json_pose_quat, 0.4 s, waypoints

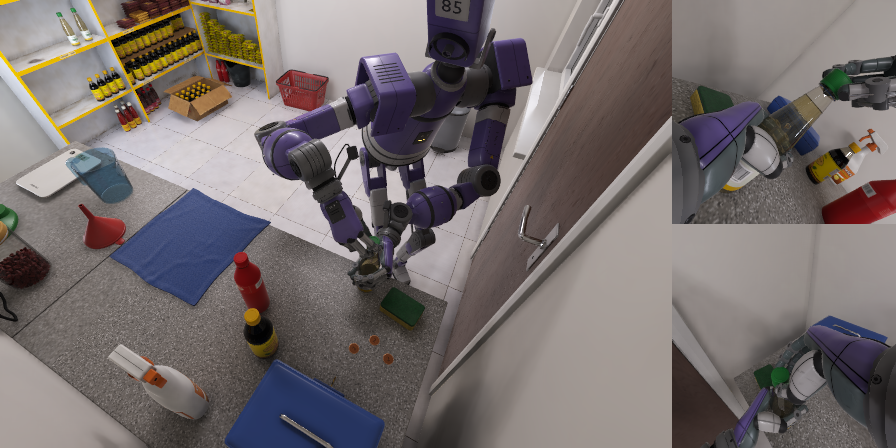R 457 -359 1066, 12 55 -83, 98 -21 0, 19, tips 11 30 124, 25 64 126, 6 64 126, -10 41 61. L 464 -396 949, 15 -98 -14, -99 -16 0, 0, tips 16 -38 121, 21 -53 121, 5 -42 118, -12 -51 119. Camera 841 -563 1632, -62 20 -76, 30 95 0
{"right": {"position": [0.457, -0.359, 1.066], "rotation": [0.186, -0.743, -0.600, -0.230], "gripper": 0.019, "thumb": [0.011, 0.030, 0.124], "index": [0.025, 0.064, 0.126], "middle": [0.006, 0.064, 0.126], "ring": [-0.010, 0.041, 0.061]}, "left": {"position": [0.464, -0.396, 0.949], "rotation": [0.427, 0.573, -0.490, 0.499], "gripper": 0.000, "thumb": [0.016, -0.038, 0.121], "index": [0.021, -0.053, 0.121], "middle": [0.005, -0.042, 0.118], "ring": [-0.012, -0.051, 0.119]}}

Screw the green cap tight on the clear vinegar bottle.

{"right": {"position": [0.457, -0.360, 1.066], "rotation": [0.156, -0.815, -0.499, -0.250], "gripper": 0.004, "thumb": [0.022, 0.069, 0.104], "index": [0.020, 0.042, 0.117], "middle": [0.005, 0.043, 0.115], "ring": [-0.010, 0.041, 0.058]}, "left": {"position": [0.463, -0.396, 0.950], "rotation": [0.425, 0.574, -0.490, 0.499], "thumb": [0.018, -0.065, 0.109], "index": [0.020, -0.045, 0.119], "middle": [0.005, -0.038, 0.116], "ring": [-0.011, -0.047, 0.118]}}
